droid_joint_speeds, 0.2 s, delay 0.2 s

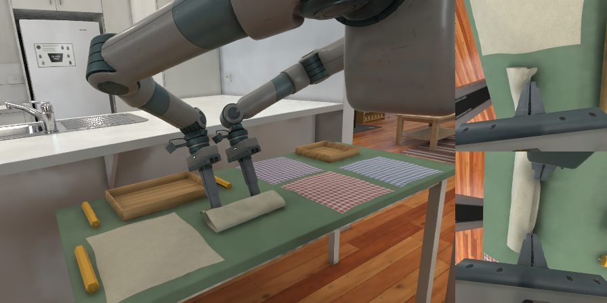R joints 75 14 -109 82 103 -73 -21, 492 -24 34, -42 4 -91, 90 -9 -42, 2. L joints 78 22 -113 85 102 -75 -36, 505 122 36, -42 4 -91, 90 -9 -42, 2. Torso joints 740. Base. Camera -165 616 413, 75 -61 -25, -64 -77 -5

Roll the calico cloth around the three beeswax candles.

[-0.01, 0.00, 0.00, -0.01, 0.00, 0.00, -0.01, 0.97, 0.00, 0.00, 0.00, 0.00, 0.00, 0.00, 0.00, 0.96, 0.000, 0.000, 0.000, 0.00]
